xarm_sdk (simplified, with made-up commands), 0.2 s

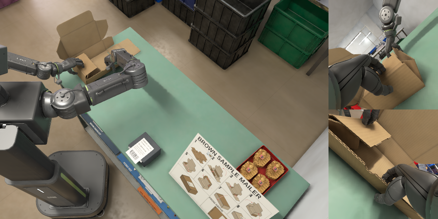R 515 -312 827, -3 -3 -100, 75 66 -4, 31, tips 13 17 104, 18 60 105, 3 60 105, -10 60 102, -23 63 92. L 461 -145 882, 28 -34 -90, -56 70 -44, 40, tips 12 -13 105, 18 -66 105, 3 -66 105, -11 -66 102, -23 -68 92. Base. Camera -458 -537 2084, 48 -5 -88, -4 -100 4
right.set_servo_cartesian([515.1, -311.6, 827.2, -177.6, 0.3, 131.3])
right.set_gripper_position(326)
right.move_thumb(12.5, 16.7, 104.0)
right.move_index(18.1, 60.0, 105.2)
right.move_middle(3.4, 60.3, 105.2)
right.move_ring(-10.2, 60.4, 101.8)
right.move_little(-23.1, 62.7, 92.0)
left.set_servo_cartesian([461.1, -145.4, 882.0, -154.0, 0.6, -141.2])
left.set_gripper_position(425)
left.move_thumb(12.4, -12.9, 104.8)
left.move_index(17.6, -65.7, 105.3)
left.move_middle(3.1, -65.8, 105.0)
left.move_ring(-10.6, -66.3, 102.1)
left.move_little(-22.9, -67.7, 91.6)
base.move(0.0, 0.0, 0.0)

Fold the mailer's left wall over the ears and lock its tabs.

right.set_servo_cartesian([513.8, -312.8, 842.2, -177.2, 0.4, 131.3])
right.set_gripper_position(323)
right.move_thumb(12.7, 16.7, 104.1)
right.move_index(17.9, 59.8, 104.8)
right.move_middle(3.4, 60.5, 105.3)
right.move_ring(-10.1, 60.4, 101.6)
right.move_little(-23.1, 63.2, 92.1)
left.set_servo_cartesian([460.8, -145.0, 875.0, -155.0, 0.4, -141.3])
left.set_gripper_position(405)
left.move_thumb(12.5, -12.6, 104.8)
left.move_index(17.6, -65.9, 105.3)
left.move_middle(3.9, -61.9, 106.2)
left.move_ring(-10.6, -65.9, 102.1)
left.move_little(-22.9, -67.9, 91.6)
base.move(-0.1, 0.1, 0.0)
